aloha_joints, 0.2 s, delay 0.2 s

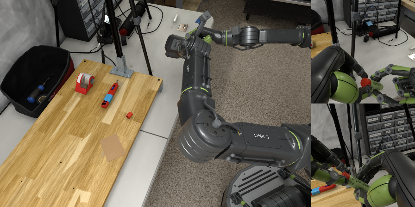R joints 85 -4 -81 69 -144 31 -82, 572 278 1015, 8 82 -57, 93 15 34, 13, tips 15 33 124, 24 60 125, 6 62 125, -10 43 56, -22 42 50. L joints -28 118 32 108 81 -38 98, 555 307 1044, 38 -55 -75, -82 -58 1, 4, tips 15 -33 124, 15 -60 126, 7 -44 69, -10 -41 62, -22 -41 56. Torso joints 315. Camera -65 676 1658, 56 -22 -80, -41 -91 -4
[-0.484, 2.056, 0.567, 1.889, 1.415, -0.668, 1.716, 0.05, 0.015, -0.033, 0.124, 0.015, -0.060, 0.126, 0.007, -0.044, 0.069, -0.010, -0.041, 0.062, -0.022, -0.041, 0.056, 1.480, -0.069, -1.410, 1.207, -2.518, 0.538, -1.434, 0.14, 0.015, 0.033, 0.124, 0.024, 0.060, 0.125, 0.006, 0.062, 0.125, -0.010, 0.043, 0.056, -0.022, 0.042, 0.050, 0.315]

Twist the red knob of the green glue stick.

[-0.483, 2.056, 0.567, 1.890, 1.416, -0.669, 1.716, 0.00, 0.010, -0.045, 0.122, 0.022, -0.047, 0.123, 0.007, -0.044, 0.069, -0.010, -0.041, 0.062, -0.021, -0.041, 0.055, 1.481, -0.070, -1.409, 1.206, -2.518, 0.538, -1.433, 0.00, 0.018, 0.052, 0.118, 0.022, 0.051, 0.121, 0.006, 0.053, 0.121, -0.010, 0.044, 0.055, -0.022, 0.042, 0.050, 0.315]
